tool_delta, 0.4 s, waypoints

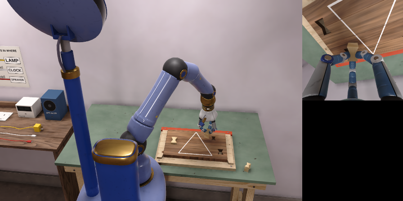R 272 944 1288, 9 99 11, -52 -5 86, 13, tips 0 -14 145, 13 7 145, -12 7 145. Base. Camera 1051, -2 50 86, 100 3 0

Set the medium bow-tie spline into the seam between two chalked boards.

R499429504505514469488t500520489i475484482m525486483 B500500500
